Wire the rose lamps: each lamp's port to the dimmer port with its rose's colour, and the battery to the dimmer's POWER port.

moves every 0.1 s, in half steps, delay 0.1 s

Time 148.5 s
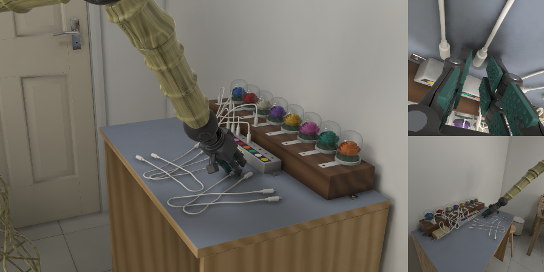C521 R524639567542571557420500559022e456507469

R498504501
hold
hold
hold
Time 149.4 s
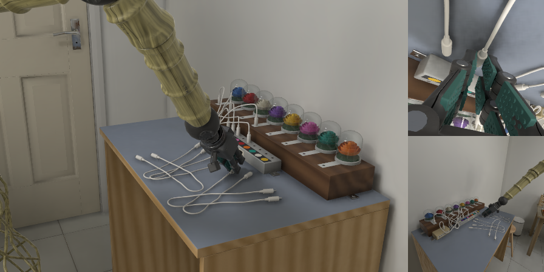C521 R524638567540571558418500558011e456507468

R508470501501452502500
R514472499501442502500
R514472499502438499500e483604455
R512470506502438499500
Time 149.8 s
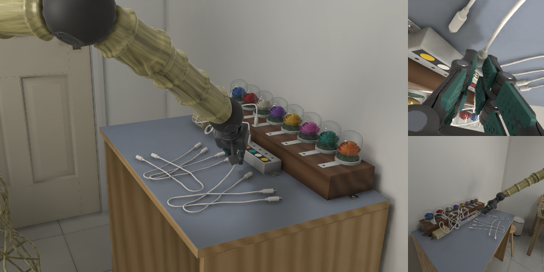C521 R526631567515571569402500522011e451522454

R511470514500438500500
R510472523492438499500
R511474530482438496500e543492588
R510472535471438489500e548470607
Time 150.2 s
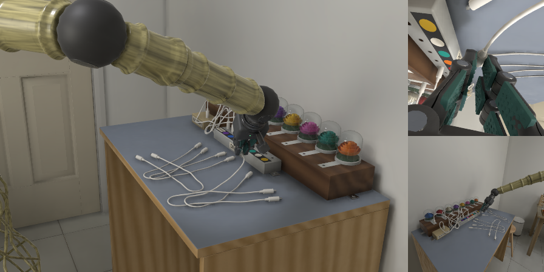C521 R529625570484573566403500475011e454532459

R508476539465438484500e543454616
R508478542464438477500e540450619
R509484541467438475500e531458611
R514488540471438469500e521456598
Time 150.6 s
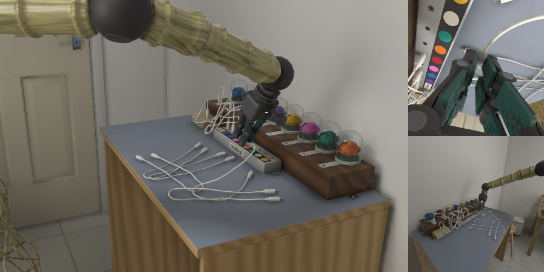C521 R530621577470587540421501439011e463526481

R513500536474438467500e515462587
R515500532477438464500e507462568
R514504527482438464500e503466549
R513506523488438461500e499466528
